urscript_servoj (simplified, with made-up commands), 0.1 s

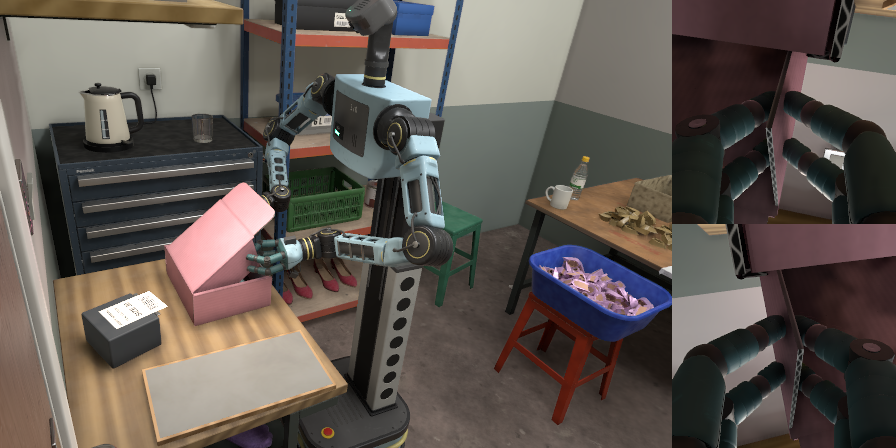R joints 27 46 -86 111 -63 -58 26, 467 -90 149, 95 28 -12, -27 96 10, 0, tips 19 -5 130, 19 9 131, -19 9 131, -19 -5 130. L joints 7 47 -69 115 -68 -63 22, 444 146 148, 99 -7 -12, 6 99 -12, 0, tips 19 6 130, 19 -8 131, -19 -8 131, -19 5 129. Torso joints 910. Base. Camera 769 1182 823, -43 -78 -45, -90 43 9
right: servoj([0.4729, 0.8027, -1.5061, 1.9299, -1.1023, -1.0151, 0.4578])
right: rq_move(255)
right: set_thumb([0.019, -0.005, 0.130])
right: set_index([0.019, 0.009, 0.131])
right: set_middle([-0.019, 0.009, 0.131])
right: set_ring([-0.019, -0.005, 0.130])
left: servoj([0.1209, 0.8206, -1.2007, 2.0021, -1.1925, -1.0919, 0.3917])
left: rq_move(255)
left: set_thumb([0.019, 0.006, 0.130])
left: set_index([0.019, -0.008, 0.131])
left: set_middle([-0.019, -0.008, 0.131])
left: set_ring([-0.019, 0.005, 0.129])
set_torso([0.910])
set_base([0.000, 0.000, 0.0000])

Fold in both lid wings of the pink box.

right: servoj([0.4606, 0.7957, -1.5251, 1.8785, -1.2002, -1.0179, 0.4980])
right: set_thumb([0.019, 0.011, 0.122])
right: set_index([0.019, -0.016, 0.117])
right: set_middle([-0.019, -0.016, 0.116])
right: set_ring([-0.019, 0.014, 0.119])
left: servoj([0.1090, 0.7963, -1.2220, 1.9456, -1.2805, -1.1181, 0.4056])
left: set_thumb([0.019, -0.010, 0.122])
left: set_index([0.019, 0.019, 0.115])
left: set_middle([-0.019, 0.015, 0.117])
left: set_ring([-0.019, -0.013, 0.119])
set_base([0.000, 0.000, -0.0001])
